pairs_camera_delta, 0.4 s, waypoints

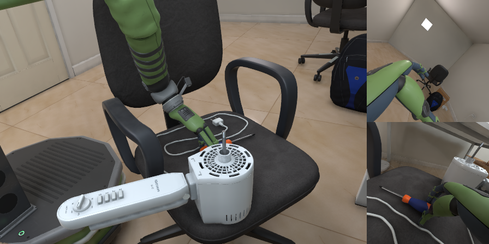R 60 77 904, 30 76 58, 56 35 -75, 53, tips 20 27 147, 23 95 144, 6 95 144. L -295 -662 1097, 98 21 0, -13 62 -77, 118, tips 15 27 141, 23 -110 144, 6 -110 144. Camera 987, -10 -85 -52

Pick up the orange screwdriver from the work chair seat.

R: position x=-2 y=+1 z=-2 rotation rx=-0.1 ry=-0.4 rz=+0.2 grip=-23 thumb thumb_x=+3 thumb_y=+24 thumb_z=-3 index index_x=+0 index_y=-14 index_z=+0 middle middle_x=+0 middle_y=-12 middle_z=+0 | L: position x=+0 y=+0 z=+0 rotation rx=+0.0 ry=+0.0 rz=-0.1
